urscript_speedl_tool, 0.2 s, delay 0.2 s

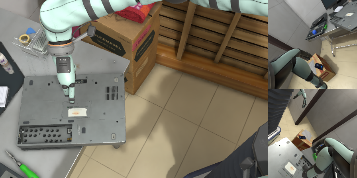R -163 755 365, 0 100 -5, 5 -5 -100, 41, tips 13 3 98, 13 76 99, 5 37 62. L 167 773 49, 0 100 0, 94 0 34, 81, tips 13 10 103, 18 -89 104, 3 -89 105. Camera 949, 0 90 44, 100 0 0

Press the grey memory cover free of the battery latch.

speedl(in_tool([0.000, 0.000, 0.000, 0.00, 0.00, 0.00]), a=5) # right
rq_move(125) # right
set_thumb([0.000, 0.000, 0.000]) # right
set_index([0.000, 0.000, 0.000]) # right
set_middle([0.000, 0.000, 0.000]) # right
speedl(in_tool([-0.003, 0.002, 0.087, 0.00, 0.00, 0.00]), a=5) # left
rq_move(0) # left
set_thumb([0.000, 0.000, 0.000]) # left
set_index([0.000, 0.000, 0.000]) # left
set_middle([0.000, 0.000, 0.000]) # left
